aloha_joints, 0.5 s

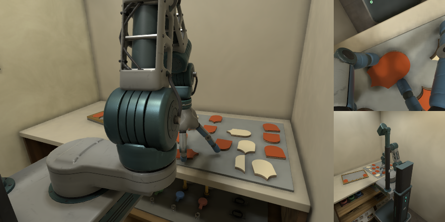R joints 81 -88 10 136 0 34 -14, 352 -130 24, 0 0 -100, 93 36 -1, 52, tips 0 -38 156, 112 0 147, 0 33 156, -112 0 148. Torso joints 589. Base. Camera -201 -356 379, 84 43 -33, 44 -90 -5
[1.412, -1.543, 0.168, 2.381, 0.005, 0.597, -0.242, 0.33, 0.000, -0.038, 0.156, 0.112, 0.000, 0.147, 0.000, 0.033, 0.156, -0.112, 0.000, 0.148, 0.589, 0.000, 0.000, 0.000]

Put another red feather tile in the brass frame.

[1.411, -1.544, 0.131, 2.379, 0.003, 0.629, -0.241, 0.23, 0.000, -0.030, 0.155, 0.099, 0.000, 0.155, 0.000, 0.025, 0.154, -0.100, 0.000, 0.155, 0.589, 0.000, 0.000, 0.000]
